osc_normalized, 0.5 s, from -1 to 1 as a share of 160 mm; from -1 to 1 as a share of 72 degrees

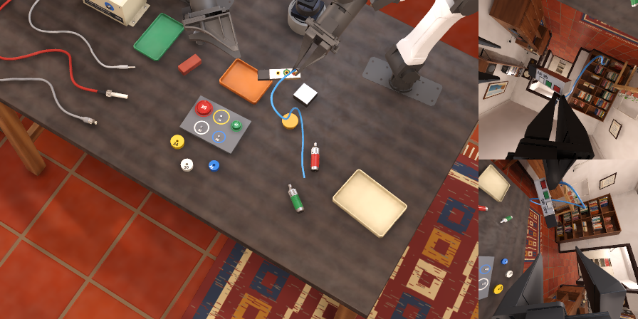R 359 -22 351, 73 62 -29, 30 9 95, 60. L 347 115 352, 92 -23 -33, 16 96 -23, 8. Camera 1154 408 1799, -36 -19 -91, -45 89 -1

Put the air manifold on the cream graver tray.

[0.083, -0.118, -0.019, -0.004, 0.008, -0.043, -0.61, 0.161, 0.660, -0.043, -0.046, 0.059, 0.052, 1.00]
